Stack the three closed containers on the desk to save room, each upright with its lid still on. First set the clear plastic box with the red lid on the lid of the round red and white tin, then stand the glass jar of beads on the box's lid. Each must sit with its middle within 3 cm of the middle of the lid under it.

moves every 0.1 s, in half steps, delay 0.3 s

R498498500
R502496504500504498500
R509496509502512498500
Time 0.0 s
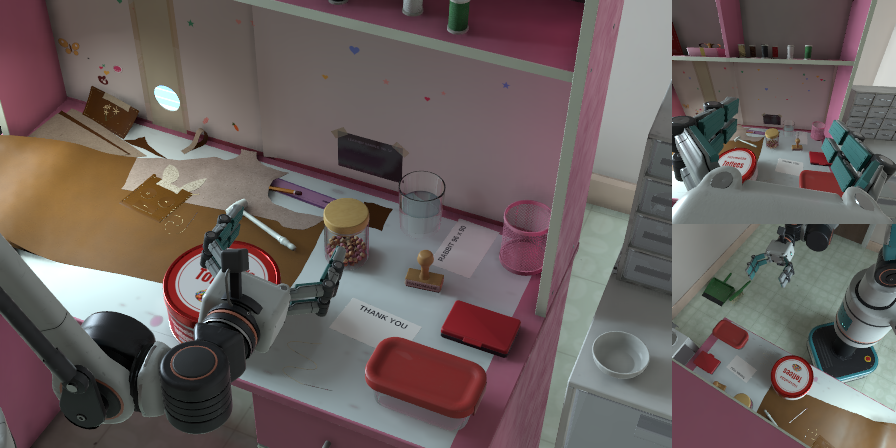C542 R487719490533507594592521466120e399628447

R518496520504526496500
R531494531507538495500
R539494538509548493500
R542494540509554493500
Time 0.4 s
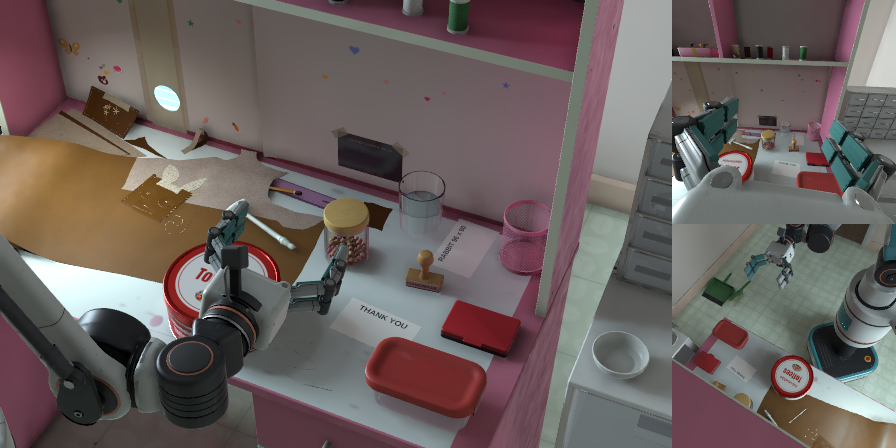C542 R490718492542505590588520457120e398628448

R542496538506554497500
R541500536506554499500
R539512534504556500500
R539528532501554506500
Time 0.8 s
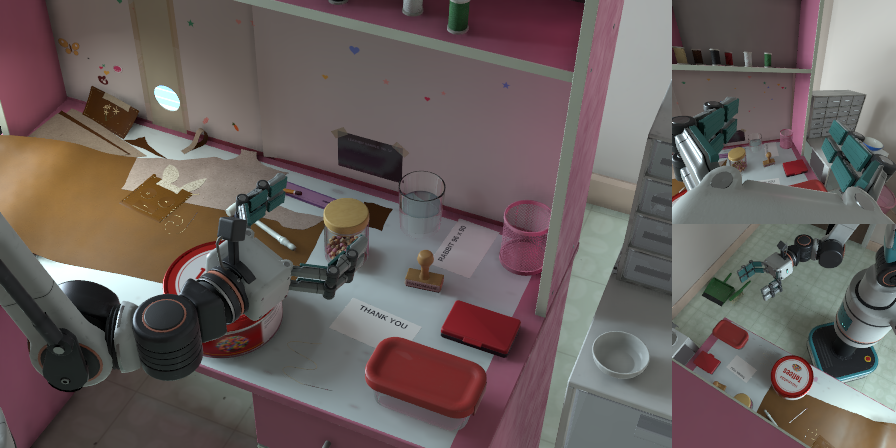C542 R500718501573498568567520429120e397628455

R532534525499546510500
R520540518497536514500
R513544513496530516500
R513552513496528520500
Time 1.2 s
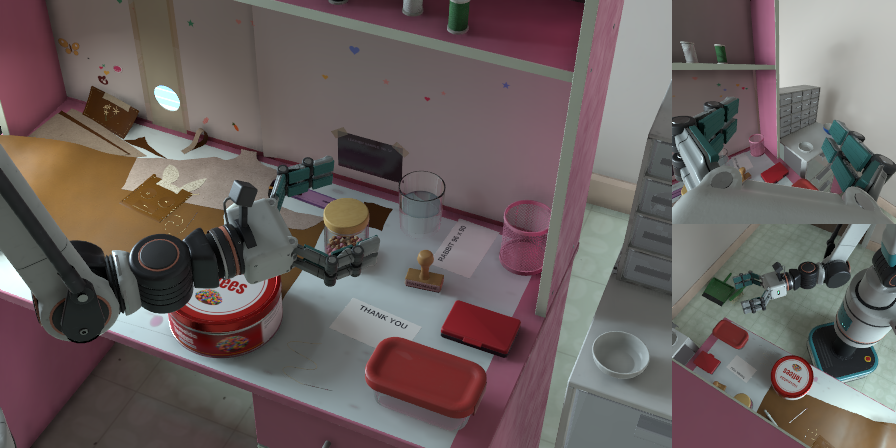C542 R509723508593500536535523409120e402630467

R515572513494532525500
R515596513493534531500
R513608513491532535500
R511610509491530535500
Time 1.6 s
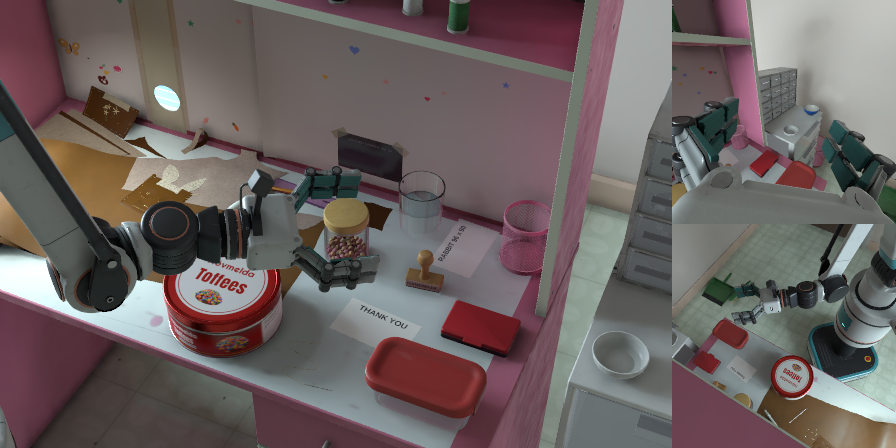C542 R512736511598515512509523403120e407634477

R508610505493528535500
R506608503493528533500
R506606503493526533500
R508602503493522531500
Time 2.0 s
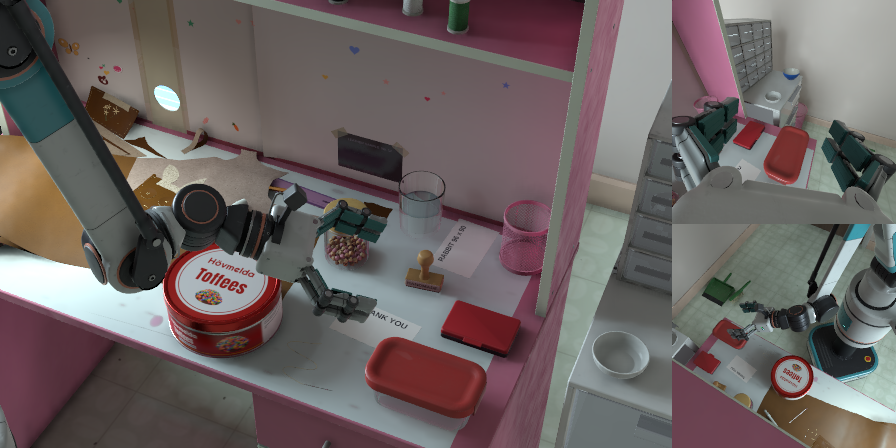C542 R515761514591539488481516403120e417643490

R506584501494520525500
R504564498496516520500
R500542498499510514500
R500524496499506510500
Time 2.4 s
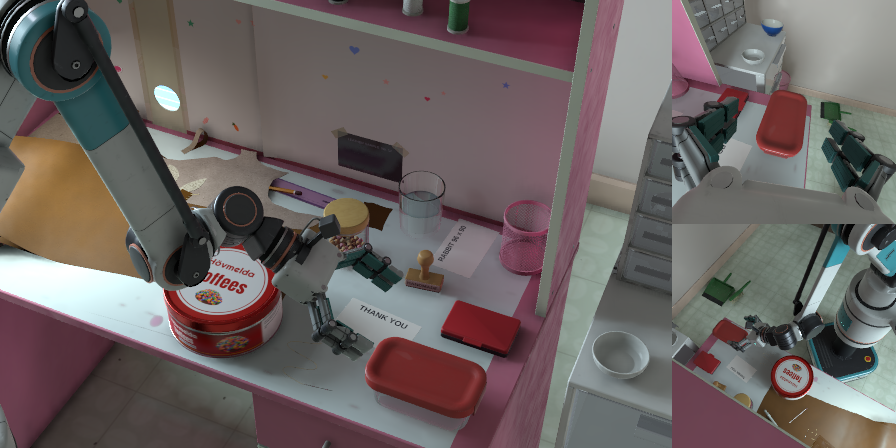C542 R517784514577556471462504408120e427655500

hold
R500500498
hold
hold
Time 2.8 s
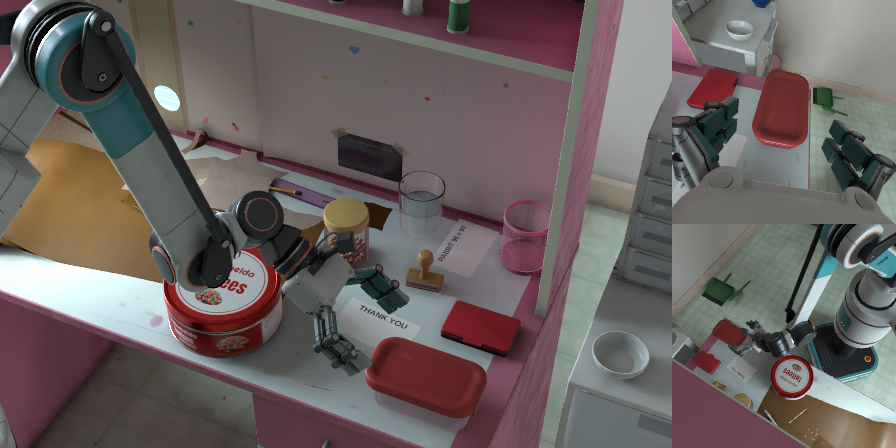C542 R517791514571561466457500410120e430659503

hold
hold
R498494496
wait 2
R502498498
R511504493
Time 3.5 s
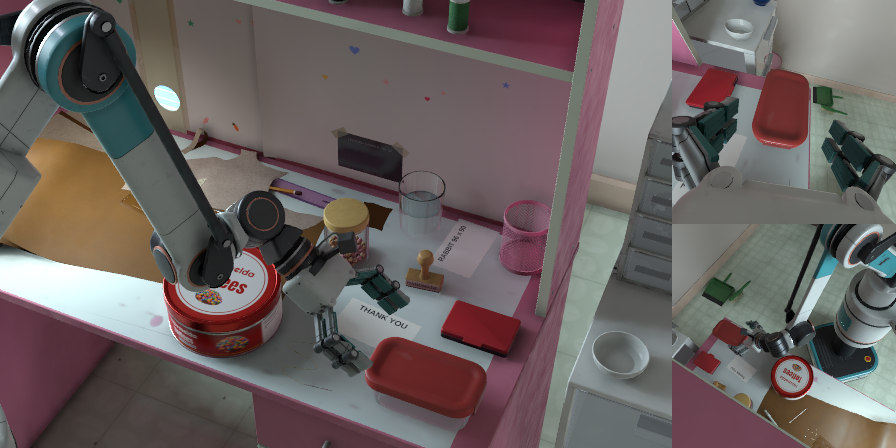C542 R517791514571562466457500410120e430659502

R521514488
R534526483500498500500
R544534480
R547536476
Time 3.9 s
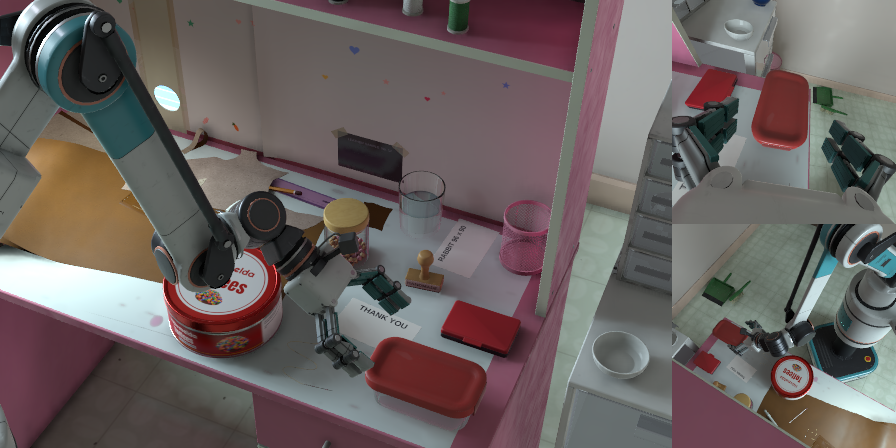C542 R519792513571562466457500410120e432661502

R542532478
R534526481
R528522485
R519514490
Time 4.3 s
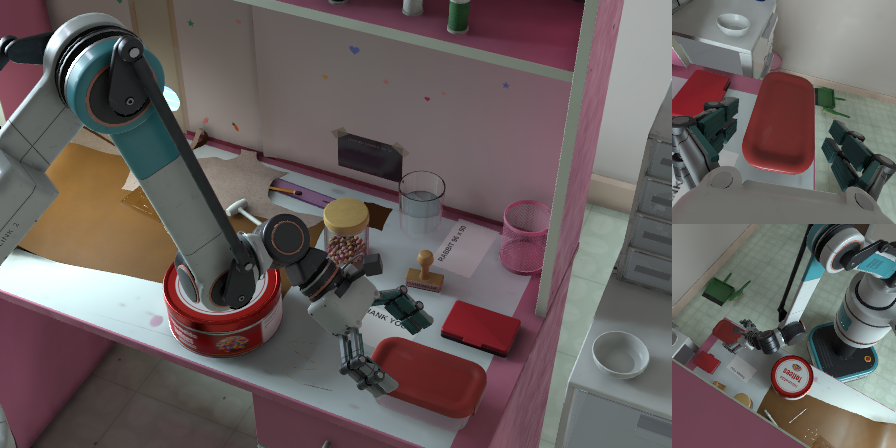C542 R528800509571562466457500409120e441669501

R511506493
R503500494
hold
R500498498500500500463
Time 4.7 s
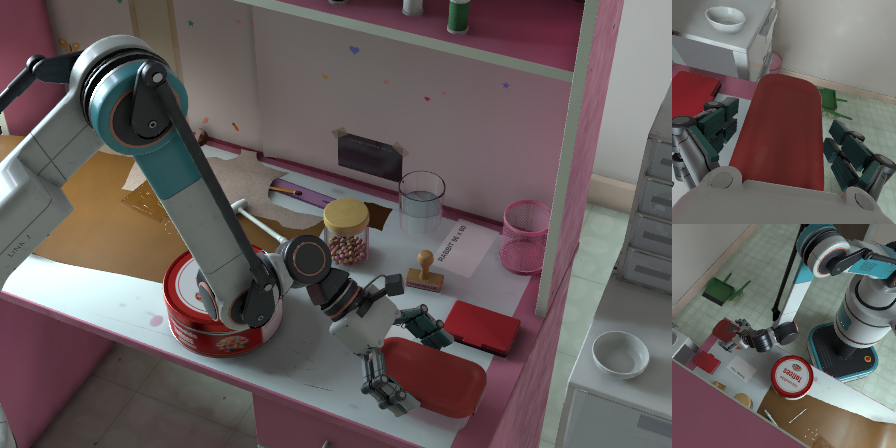C542 R534804506571561466458500409120e444673500

hold
hold
hold
hold
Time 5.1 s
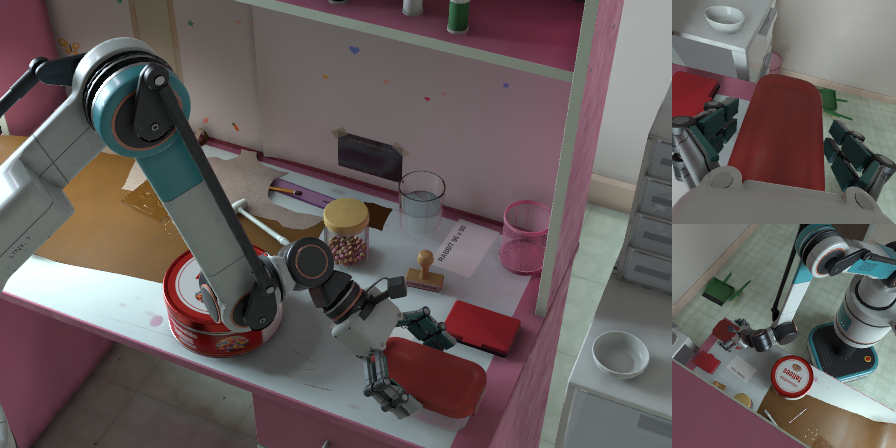C542 R534805506571561466458500409119e444673500

hold
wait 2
R498486500
R494472501
R481452506
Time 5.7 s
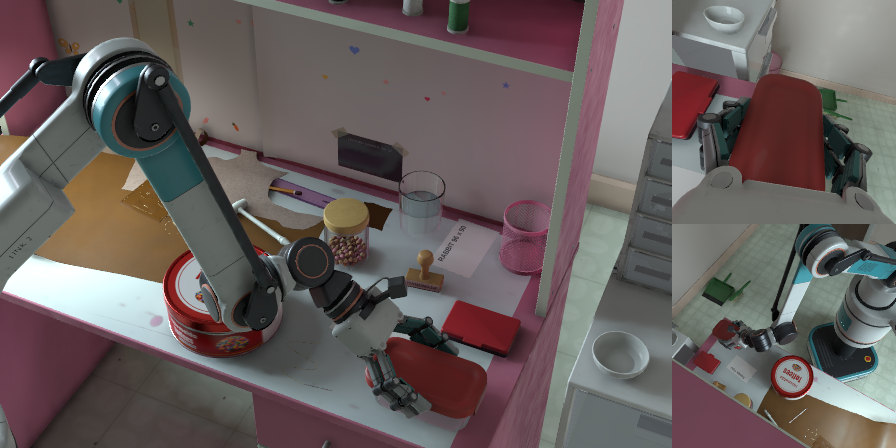C542 R534805506571561466457500410097e444673500

R468436515
R449430527
R432432536500498498500
R422442541
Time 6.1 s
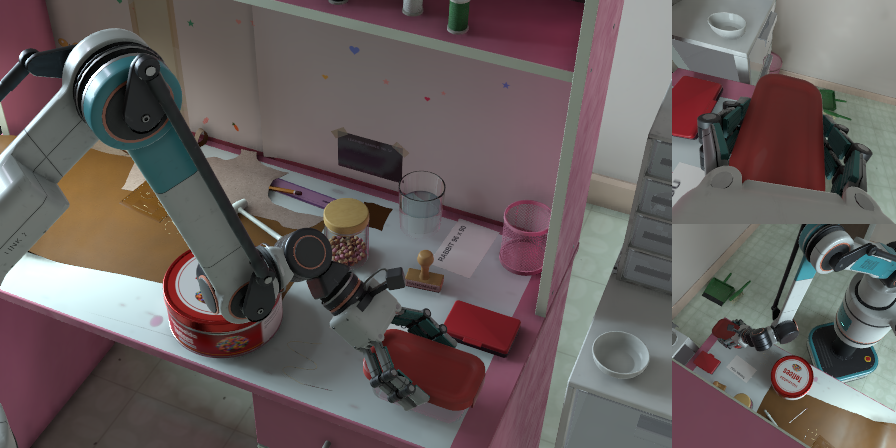C542 R532797508571562466457500410097e438665499

R417452544
R415460546
R413466546
R411472548500498500500
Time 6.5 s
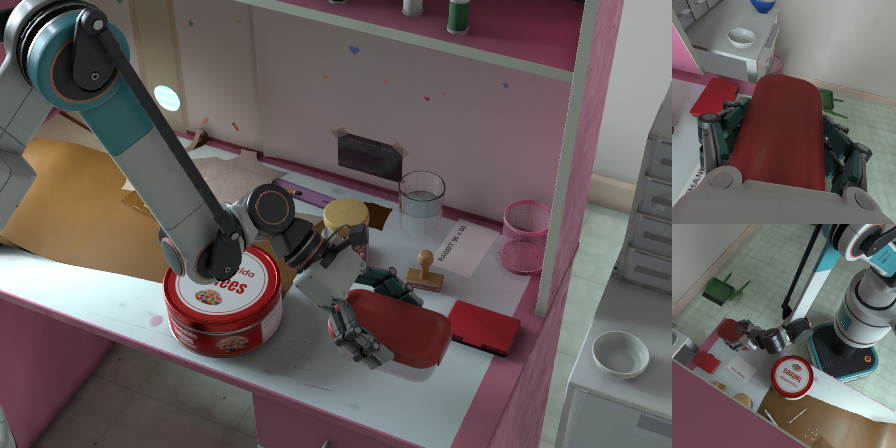C542 R516784516572561467458500409097e424653501

R411478550
R411484550
R409488549
R407494549
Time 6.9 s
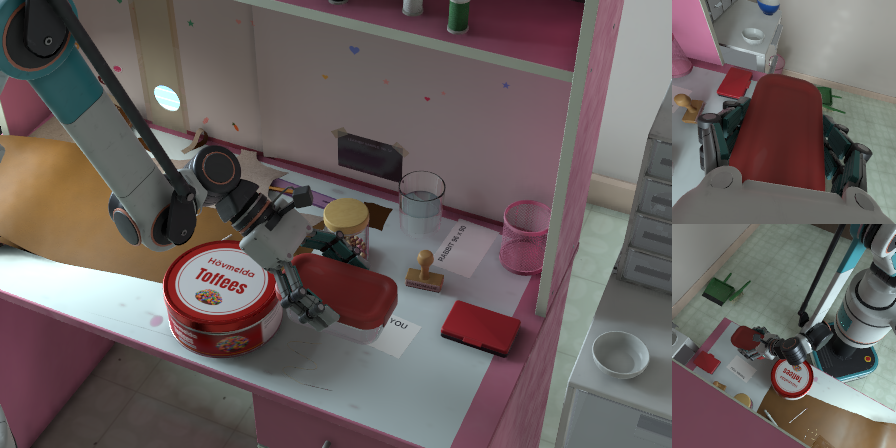C542 R497777528572561468459500409097e411648505

R409500549500498502500
R411506550
R415514546
R430520539
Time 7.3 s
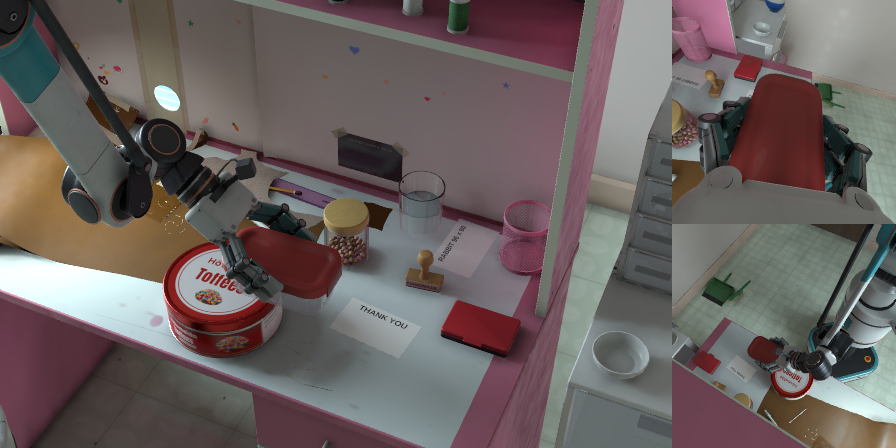C542 R477775539573561468459500409097e400646510

R447524529
R468524517
R485518507
R496508502
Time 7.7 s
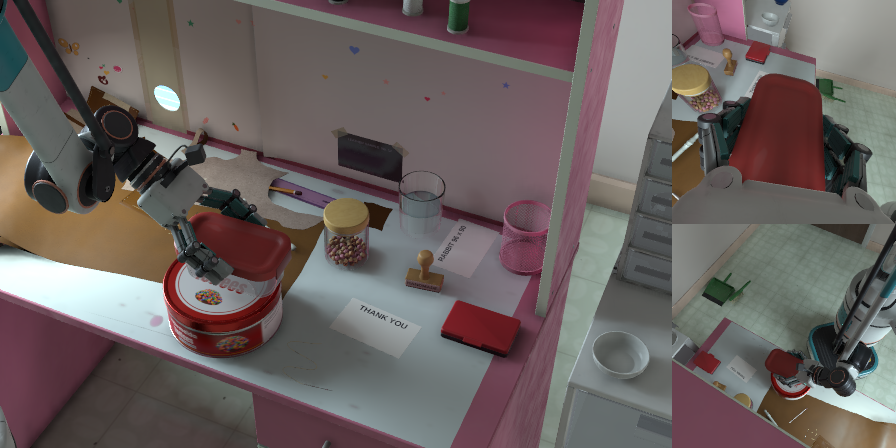C542 R460779549573561468460500408097e393649518

hold
R498498498
hold
hold
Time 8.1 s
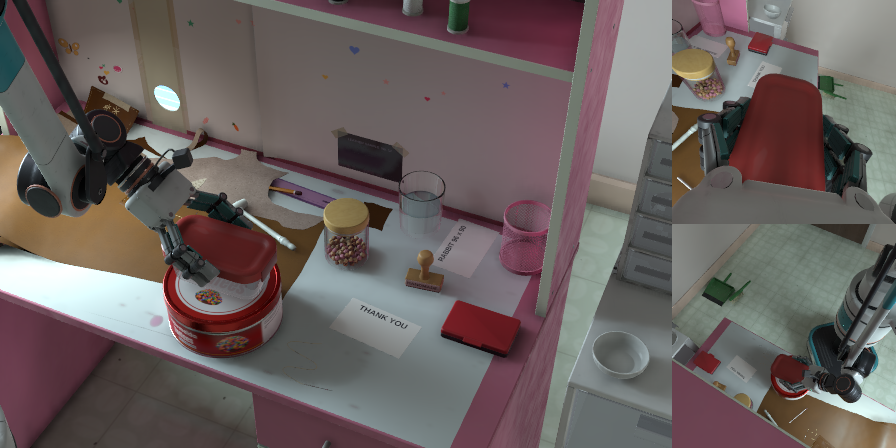C542 R457783551572561468460500408097e393652520

hold
R500498498
R500502498
R500506496
R498506498
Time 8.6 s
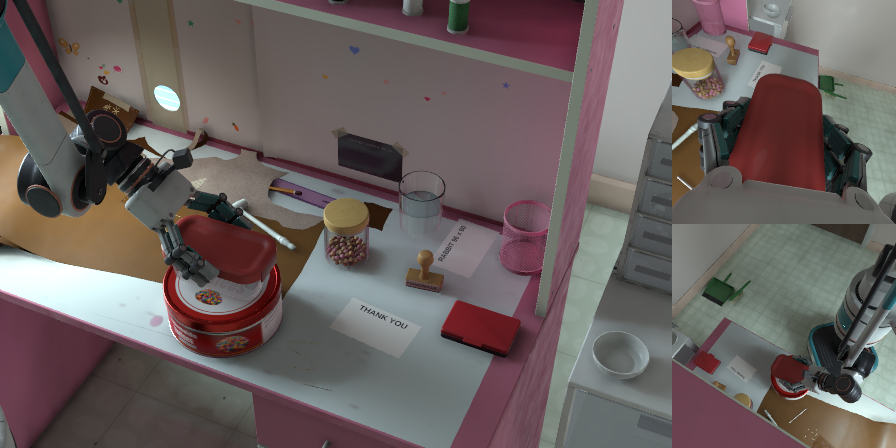C542 R457783551572561468460500408097e393652520

R498504498
R498502498
hold
R498496498
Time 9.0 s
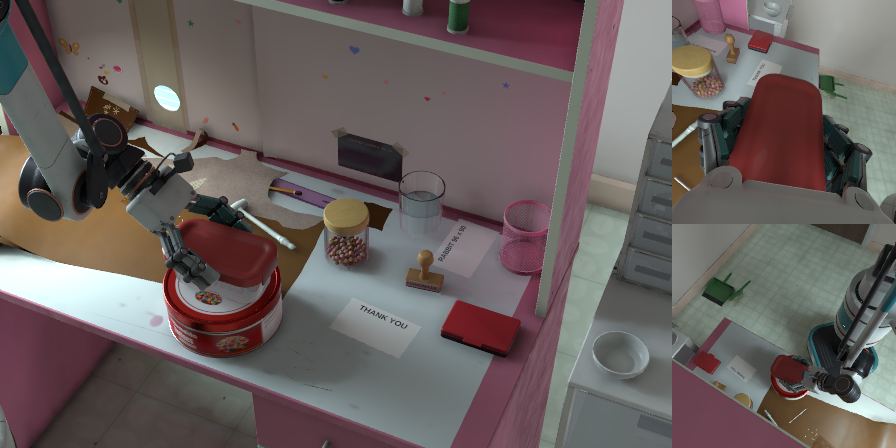C542 R457785551572561468460500408097e394653522

hold
hold
hold
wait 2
R500498498502500500518
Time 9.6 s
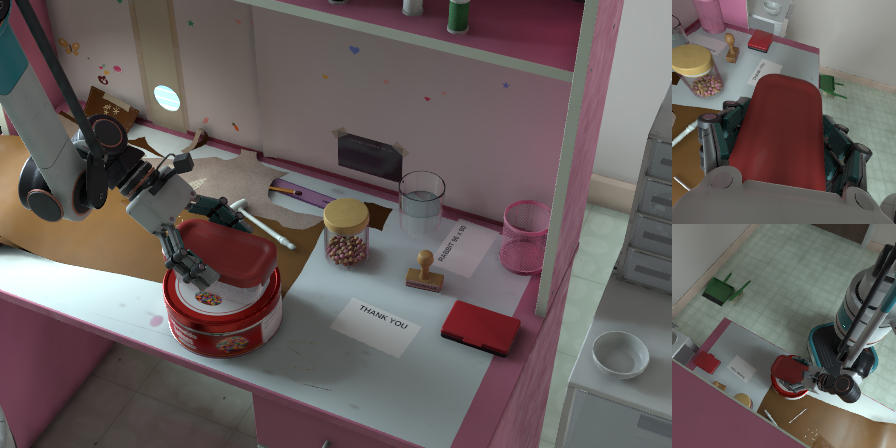C542 R457785551572561468460500408097e394653522

hold
hold
hold
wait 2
R498492498500500500505
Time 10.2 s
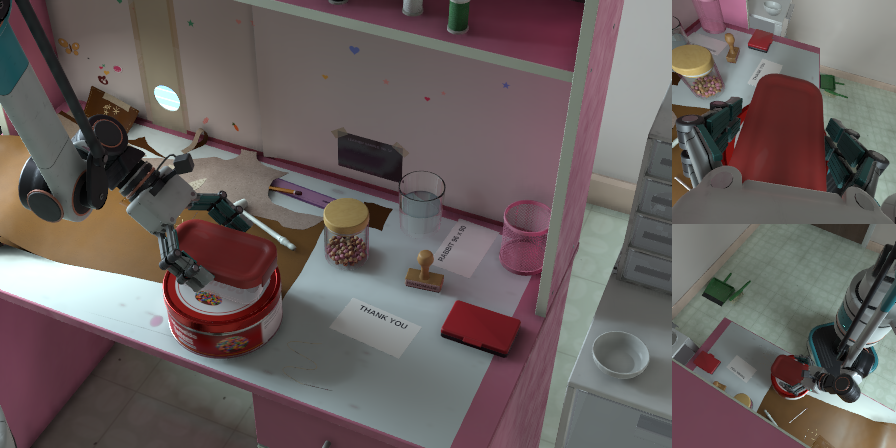C542 R457785551572562469460500408115e394653522

R500480500
R502466504
R503450512
R504446518
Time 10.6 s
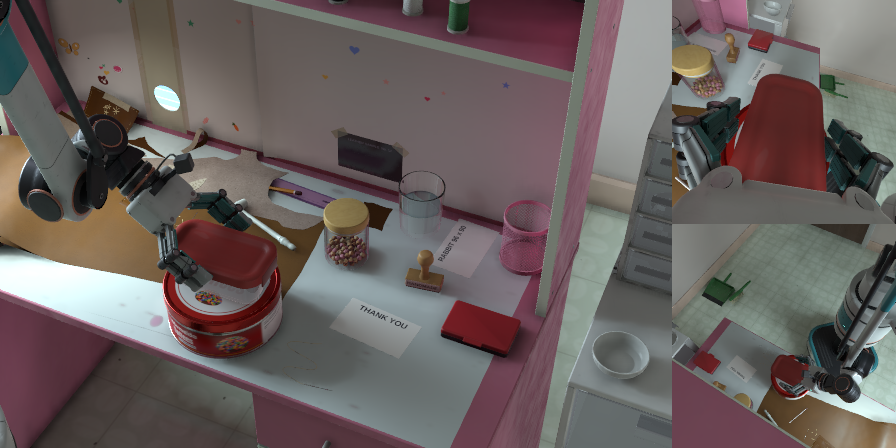C542 R457784551572562468460500408120e393652520

R502458516
R503474510
R502488504
hold
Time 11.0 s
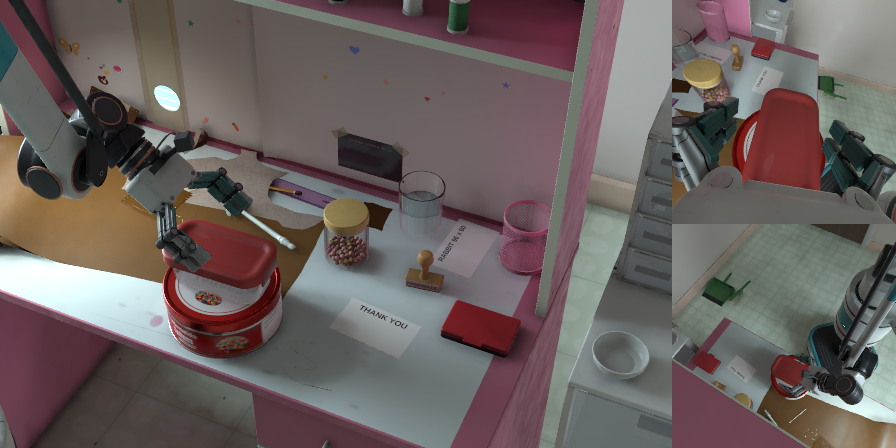C542 R458774554572562468460500409120e391646514

R498496498
R498496498
R502496502
R509492515498500500500
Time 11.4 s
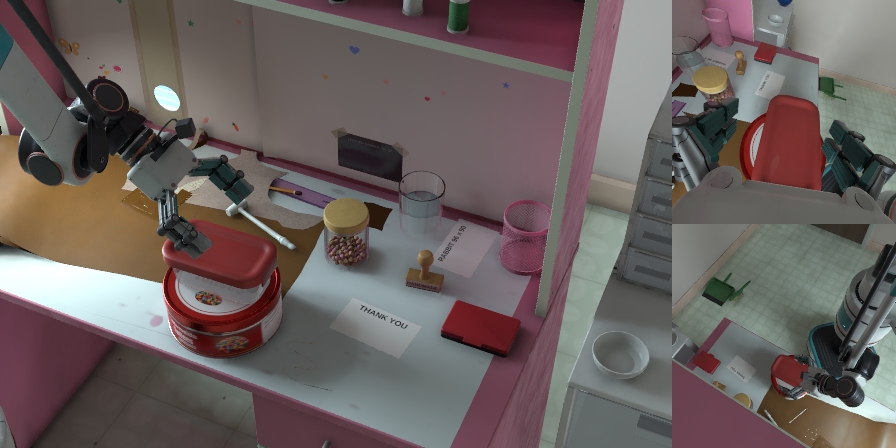C542 R459772556572562468460500408120e391645513

R517488532496502500500
R529482555494502501500
R539482574492504501495
R546490583494504499500
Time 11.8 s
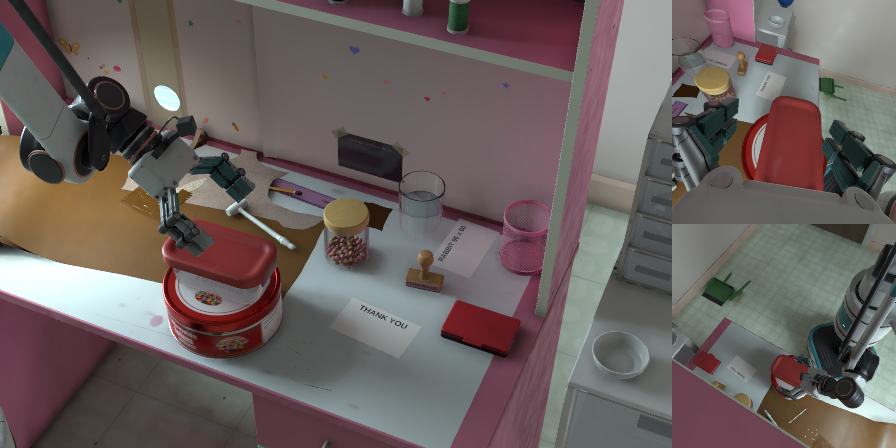C542 R460771558572561468460499408120e391646515

R548504585496504498492
R547524579
R545544573502502496500
R542560562505502492500
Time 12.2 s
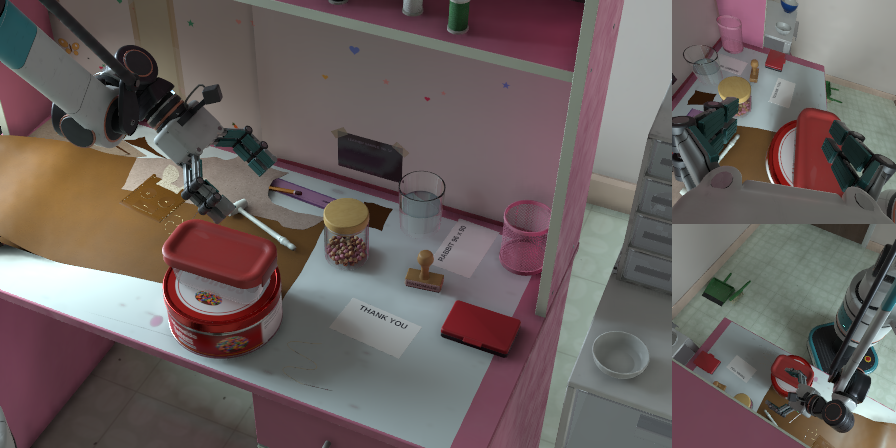C542 R469769575570560462457494410113e396655523

R535564550507502493500
R531556535507502495500
R524542522506500497500
R517528512
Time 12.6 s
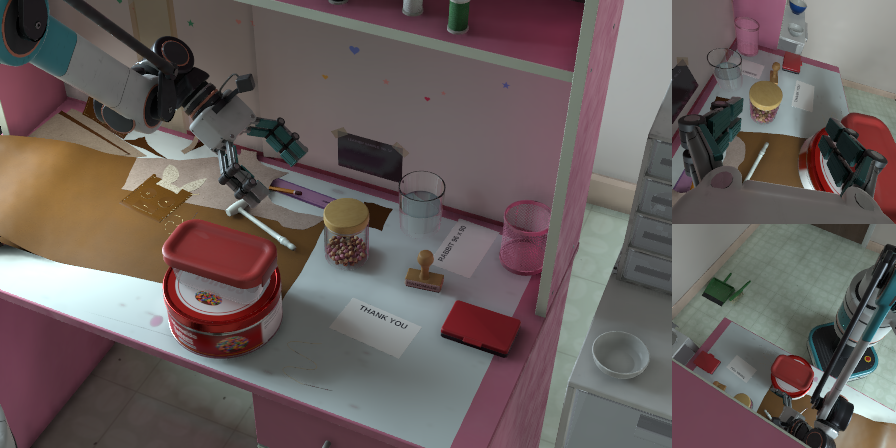C542 R480781591571558460454496411112e402672535

R508514505502500498500
R502504500
hold
hold
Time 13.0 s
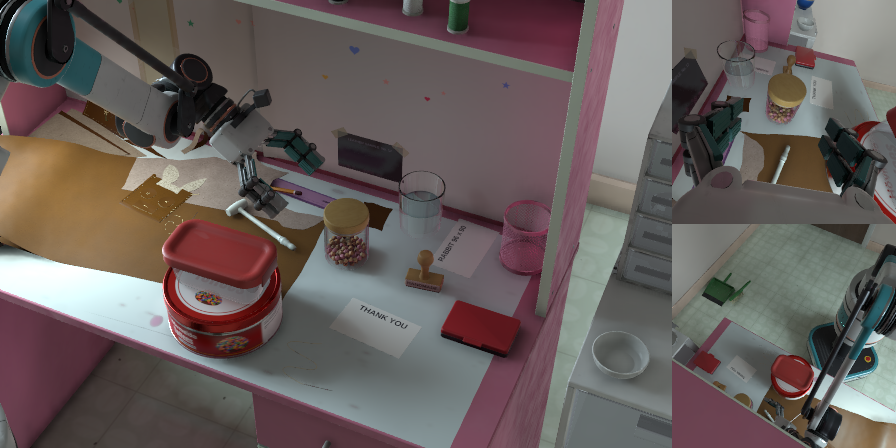C542 R485789595572558461453500412112e405679539

R511506493
R524516484
R537528475
R545534472
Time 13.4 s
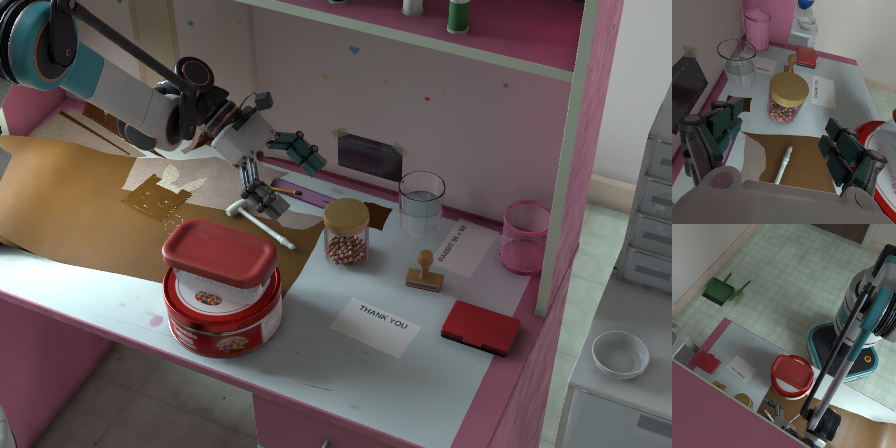C542 R485790595572557462453500412112e405680539

R549536471
R547534472
R539530476
R530522483
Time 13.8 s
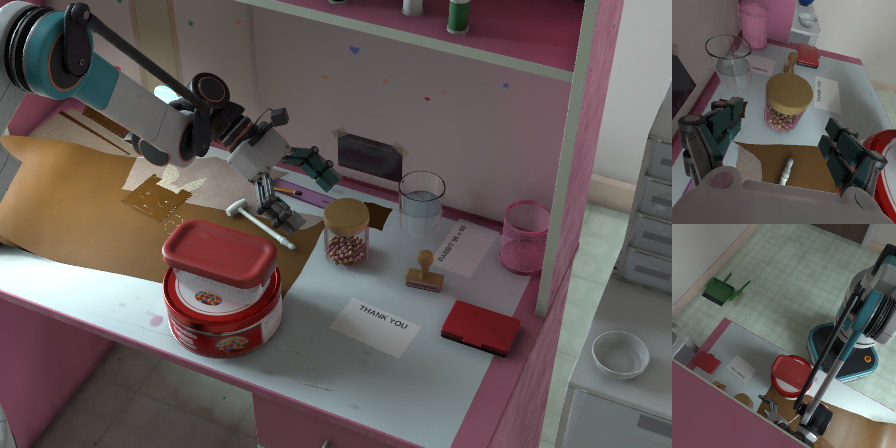C542 R494798591572557462453500412112e412685539

R521512488
R511506491
R505502494
hold
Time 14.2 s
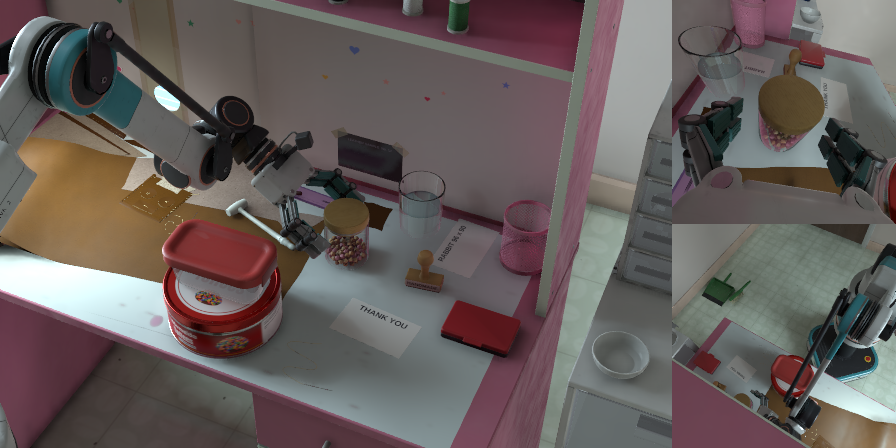C542 R502804586572557461453500412112e416690538

hold
R498496498500500500460
R498496498500500500460
R498496498500500500460
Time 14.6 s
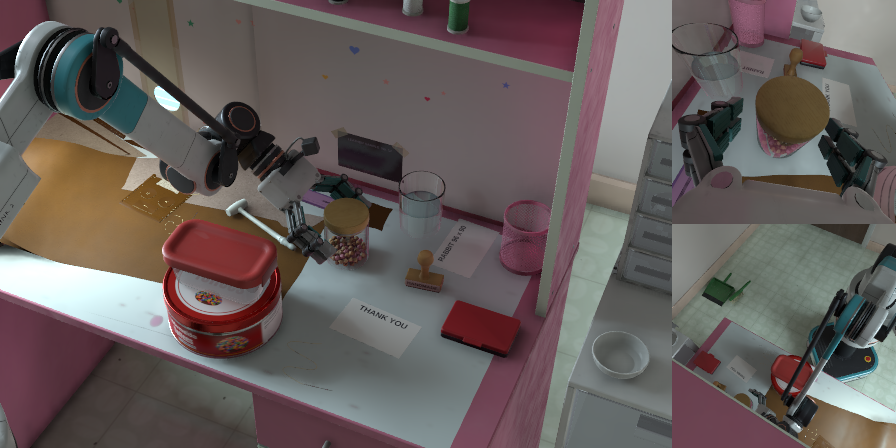C542 R503805585572557462453500412112e417690538

hold
R500496498502500500463
hold
hold
hold
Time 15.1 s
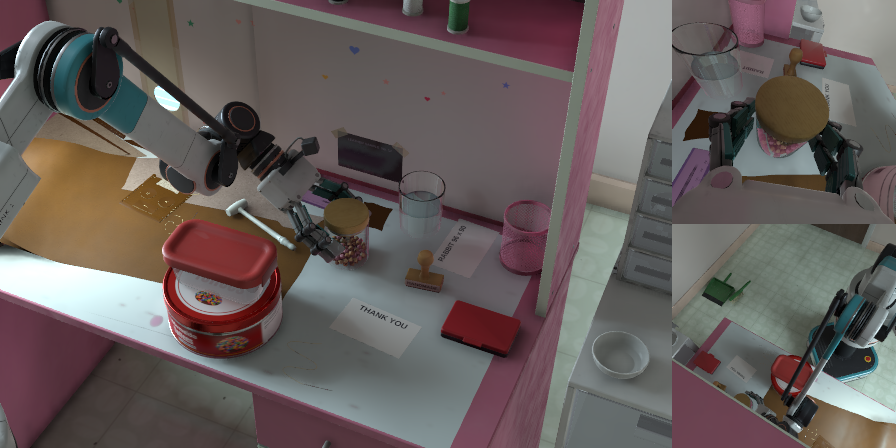C542 R503805585572557461453500412075e417690538

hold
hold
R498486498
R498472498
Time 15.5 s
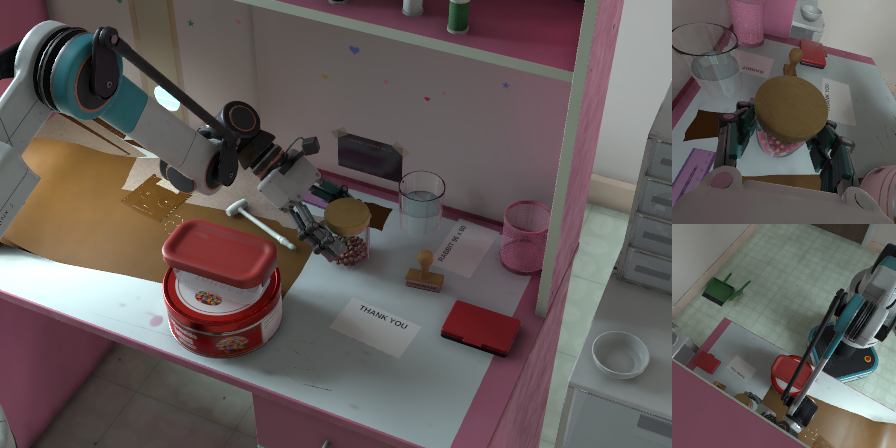C542 R503805585572558461453500412074e417690538

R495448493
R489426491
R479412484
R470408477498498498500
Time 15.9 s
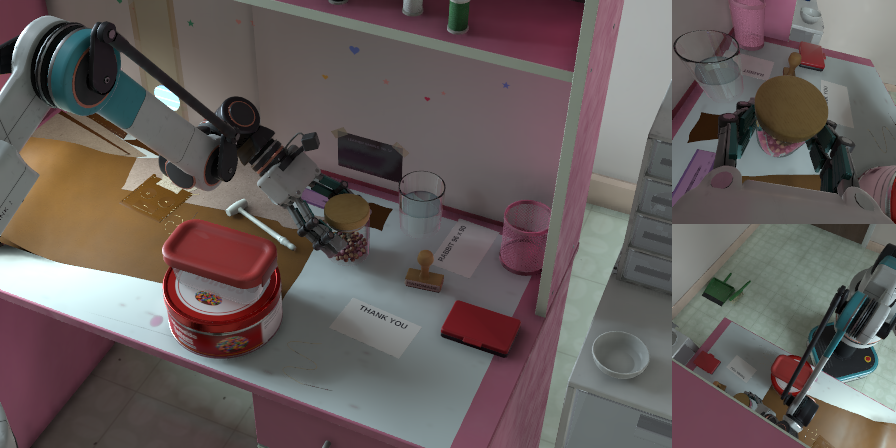C542 R503800585572558462453501412075e416685536

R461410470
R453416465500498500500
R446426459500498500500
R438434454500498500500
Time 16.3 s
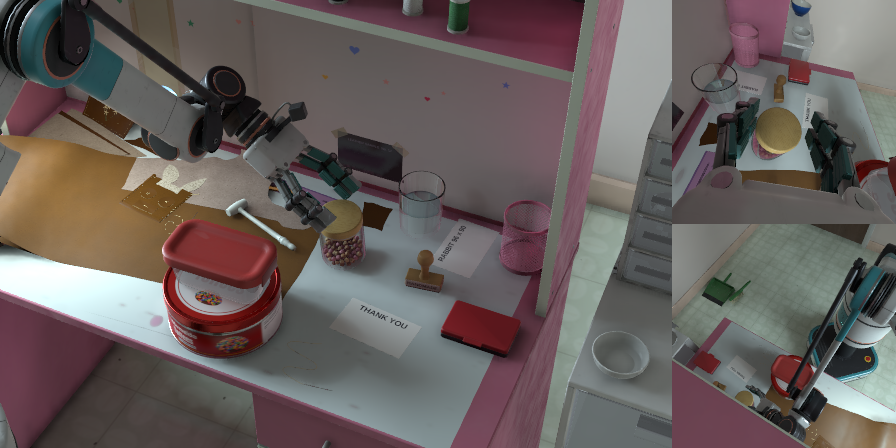C542 R497781581573557462454500411076e410668529

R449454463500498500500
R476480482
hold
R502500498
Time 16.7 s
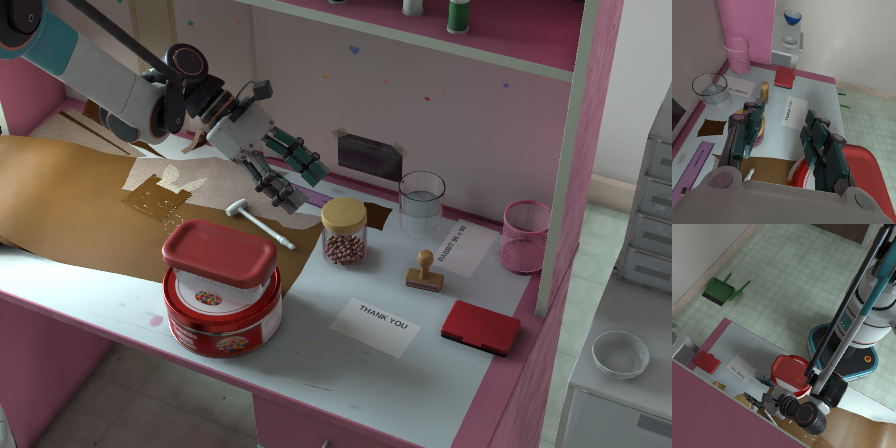C542 R484767572573558465456501410061e401653519

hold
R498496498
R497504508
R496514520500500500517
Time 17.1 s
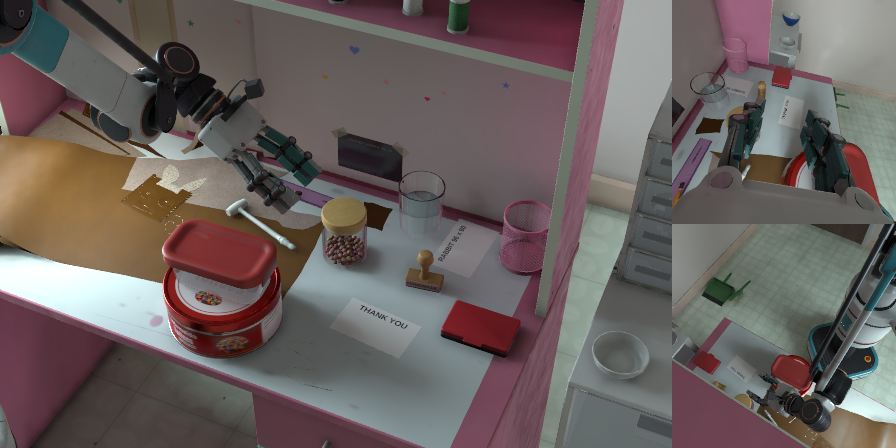C542 R484767572573558464456501410061e401653519

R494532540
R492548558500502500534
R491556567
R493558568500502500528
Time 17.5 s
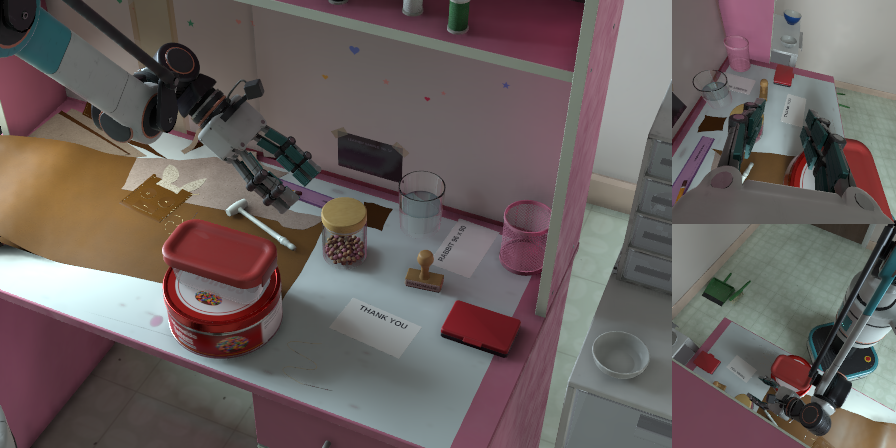C542 R484771577573558464456500410065e402658523

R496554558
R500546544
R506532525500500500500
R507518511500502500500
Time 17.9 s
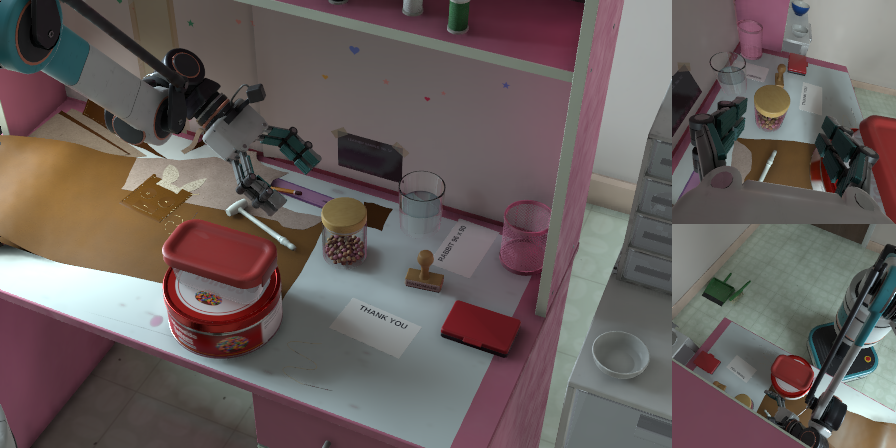C542 R483784592573557462454500411113e403673535

R506506503
R502500498502500500500
hold
hold
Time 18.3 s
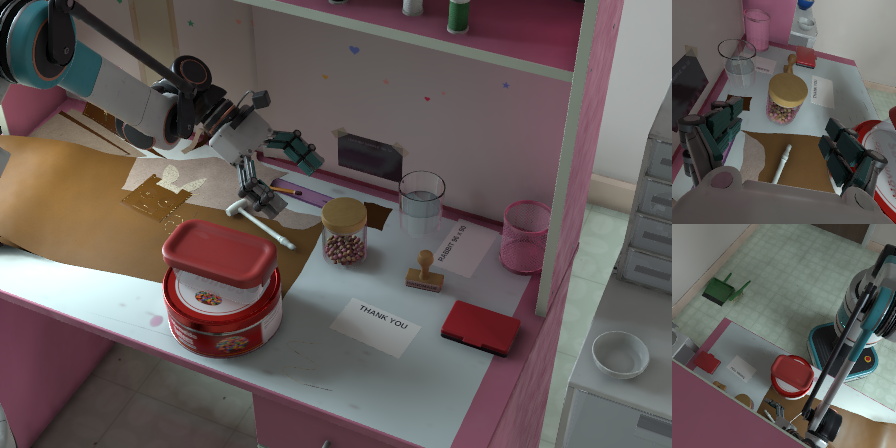C542 R484790596572557461453500412112e404680539

R509506493
R522516484
R536528477
R545536472
